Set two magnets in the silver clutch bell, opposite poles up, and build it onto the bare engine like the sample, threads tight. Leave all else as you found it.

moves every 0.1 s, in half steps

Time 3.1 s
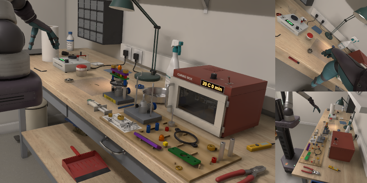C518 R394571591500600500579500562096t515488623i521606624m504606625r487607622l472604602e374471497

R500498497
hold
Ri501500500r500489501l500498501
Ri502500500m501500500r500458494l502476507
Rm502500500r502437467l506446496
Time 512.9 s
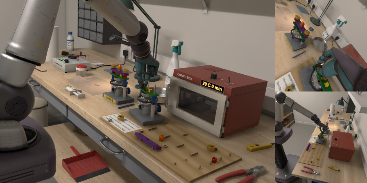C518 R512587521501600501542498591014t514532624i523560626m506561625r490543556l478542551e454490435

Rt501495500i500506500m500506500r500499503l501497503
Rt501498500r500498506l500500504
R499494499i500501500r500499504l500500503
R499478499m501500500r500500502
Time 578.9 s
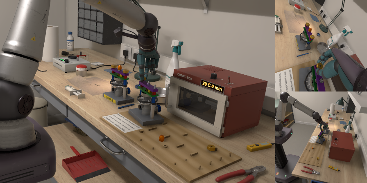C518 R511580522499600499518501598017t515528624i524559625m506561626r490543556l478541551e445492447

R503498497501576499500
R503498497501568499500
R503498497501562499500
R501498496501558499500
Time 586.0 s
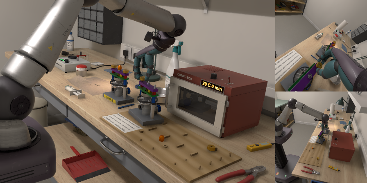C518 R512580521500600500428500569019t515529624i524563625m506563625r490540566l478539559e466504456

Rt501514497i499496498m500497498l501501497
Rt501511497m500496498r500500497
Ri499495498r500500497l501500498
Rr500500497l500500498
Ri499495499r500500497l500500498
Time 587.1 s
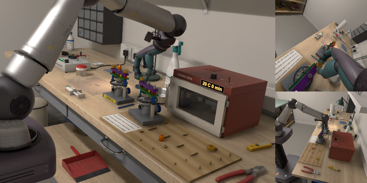C518 R512580521500600500428500569018t515530624i524563625m506563625r490541557l479541552e466504456

R500500497500518500500
R499500499500540500500r500502499
R499500499500566500500
R497500497500586500500
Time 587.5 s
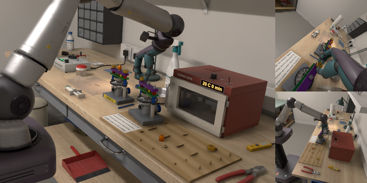C518 R512580521500600500440500580018t514530624i524563625m506563624r490543556l478542551e462501454

R498498496500598500500e425454468
R498498496500606500500
R500498497500606500500
R500498497501604499500
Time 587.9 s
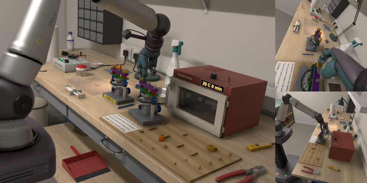C518 R512580521499600499491501600018t513531624i523563625m506563624r490543556l478542551e451494449

R500498497501596499500
R500498497501588499500
R500498497501578499500t504510498
R500498497501570499500e435500516
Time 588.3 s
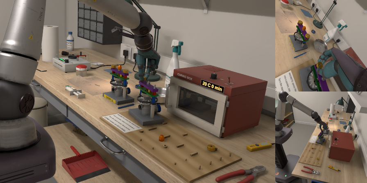C518 R512580521499600500540501592017t514531624i524563625m506563624r490543556l478542551e440491447

R499498499501562499500
R499498499500558497500
R499500499499554499500
R500500497500552500500
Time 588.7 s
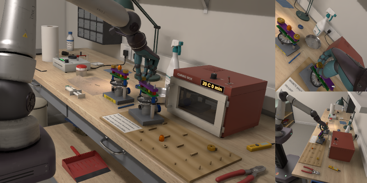C518 R512580521500600500568500574018t515531624i524563625m506563624r490543556l478542551e430492451

R500500497500550500500
R500500497500548500500
R500498497499548499500
R500498497499550499500
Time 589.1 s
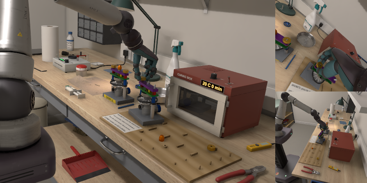C518 R511580521499600500585500553018t515531624i524563625m506563624r490543556l478542551e421497458

R501498499500556500500
R501498499501562499500e433572577
R500498497501572499500
R499498499499582499500
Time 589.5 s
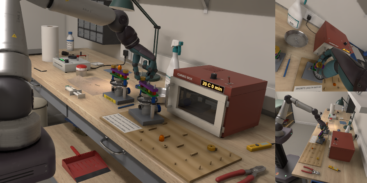C518 R511580521500600500597500523018t515530625i524563625m506563624r490543556l478542551e411506469

R501500499499596499500
R501500499499608499500
R501500499500616500500
R500500497500618500500
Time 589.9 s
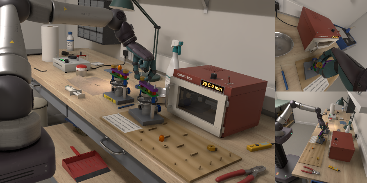C518 R511580521500600500595500468018t515531625i524563625m506563624r490543556l478542551e407524484

R500500497500618500500e574592567
R500500497500614500500
R501500496499602501500
R501500496499584501500
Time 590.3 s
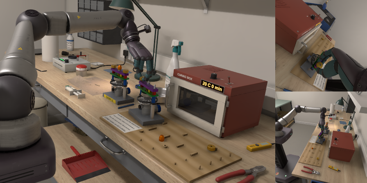C518 R512580521501600501559500419017t515531624i524563625m506563625r490543556l478542551e419537493

R501500496499556501500
Rt502508498i500496499m500497499
Rt501503500i500499500m500499500
Rt500499500i500501500m500501500
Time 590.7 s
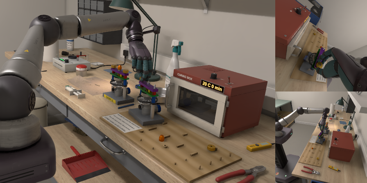C518 R512580521501600500538499407018t515530625i524563625m506563625r490543556l478542551e426539495

Rt500497500i499503500m500503500
Rt500495500i500505500m500505500
Rt500494499i500505500m500505500r500498504l500499501
Rt500497499i500503500m500503500l501498505
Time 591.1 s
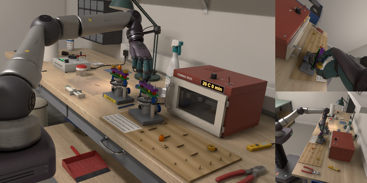C518 R512581521500600500537500407028t515525625i524568625m506568625r490543557l478541551e427539495

Rt500499500r500498507l500499504
Rr500500504l500499503
Rr500500503l500500502
Rr500500502
Rr500500502l500500502
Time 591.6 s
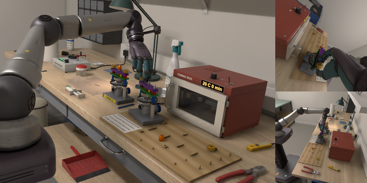C518 R512581521500600500537500407030t515524625i523569625m506569625r490541564l478540557e427539495

Rr500500502
R498498496l500500502
Rr500499501l501500501
R498498496500496500500r500499501l501500501
R500498497500476500500
R500498497500448500500
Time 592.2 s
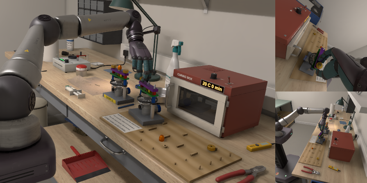C518 R512580521500600500540500409030t515524625i523569625m506569625r490540566l479539559e426539495

R500498497500412500500e410464476
R498498496500384500500
R498496496501368499500
R498498496501360499500e423398422
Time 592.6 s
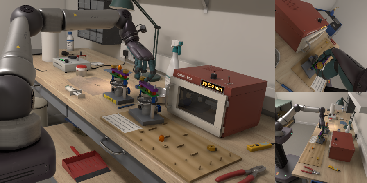C518 R512580521499600500582501443030t515524625i523569625m506569625r490540566l479539559e412530489

R498498496500362497500
R498500496500368497500
R498500496501382496500
R498500496501398496500
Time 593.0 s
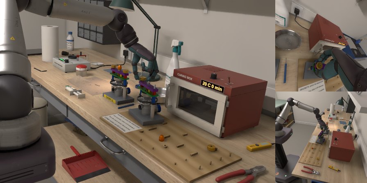C518 R512581521498600500599502512030t515524625i523569625m506569625r490540566l479539559e409511474

R497498497503414497500
R497496497501426499500
R499496499501432499500
R500496497501436499500
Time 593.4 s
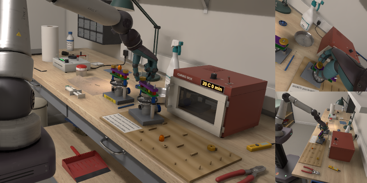C518 R512581521499600500584501554030t515524625i523569625m506569625r490540566l479539559e421497459

R500494497501438499500
R500494497501438499500
R498494496501434499500e569482453
R500496497501428499500
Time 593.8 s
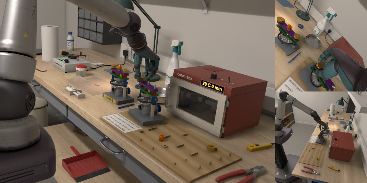C518 R512581521500600499561501579030t515524625i523569625m506569625r490540566l479539559e433491449

R500496497503418500500
R500496497503406500500
R500496497501392501500e585520506
R500496497501378501500
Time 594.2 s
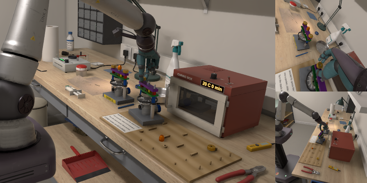C518 R512581521500600499525501597030t515524625i523569625m506569625r490540566l479539559e445492447

R501496499501370501500
R501498496503370500500
R503498494501382501500e588558544
R501500493501400501500t500506500i500495500m500496501
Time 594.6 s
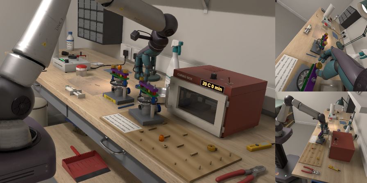C518 R512580521501600500450501587030t515524625i523569625m506569625r490540566l479539559e460499452

R500500494500434503500
Rt500506500i500495500m500495500
Rt500505500i500495500m500494500
Rt500500499i500495500m500494500
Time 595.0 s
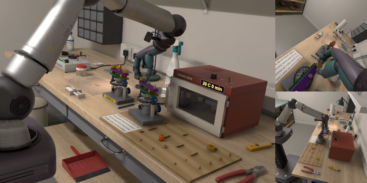C518 R512580521500600500428500569019t515530625i524564626m506564626r490540566l479539559e466504455

R500500497500498500500t501502499i500499499m500499499
Rt501508498i500498499m500499498r500500499
Rt501513497i499497499m500497498r500500497l500500497
Ri499495499m500496498
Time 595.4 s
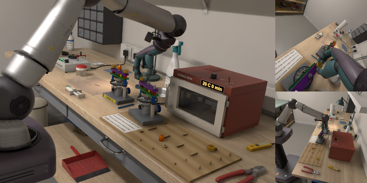C518 R512580521500600500427500569018t515531624i524563625m506563625r490540565l479540558e466504456

Rm500495498r500500497
Ri499494498r500500497l501501498
Rr500500497l501501498
Rr500500497l501501498
Rr500500497l500500498
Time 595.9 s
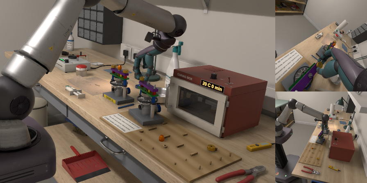C518 R512580521500600500427500569017t515531624i524563625m506563625r490540561l479540555e466504456

hold
R500498497500504500500r500501498l500500498
R500498497500520500500
R500498497500540500500
